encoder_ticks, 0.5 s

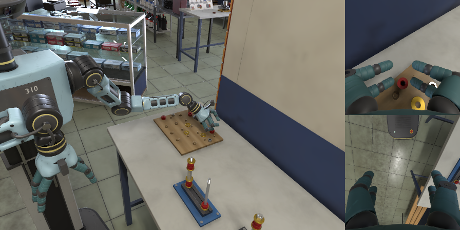R joints 100 20 -83 99 101 -99 -9, 412 -8 292, 0 0 -100, 0 100 0, 112, tips 19 -66 131, 19 66 131, -19 66 131, -19 -66 131. L joints -17 29 60 78 53 -46 60, 315 761 59, 65 47 -60, 59 -81 1, 31, tips 19 23 109, 19 -24 109, -19 -23 109, -19 23 109. Torso joints 787. Base. Camera 883 -94 802, -60 57 -57, 67 74 3
3181,2271,1103,3172,3193,927,1941,112,19,-66,131,19,66,131,-19,66,131,-19,-66,131,1854,2380,2728,2935,2655,1530,2730,31,19,23,109,19,-24,109,-19,-23,109,-19,23,109,787,0,0,2048

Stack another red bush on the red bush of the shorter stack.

3181,2270,1103,3172,3193,927,1941,112,19,-66,131,19,66,131,-19,66,131,-19,-66,131,1866,2377,2713,2901,2657,1557,2704,30,19,23,110,19,-24,109,-19,-24,109,-19,23,109,787,0,0,2048
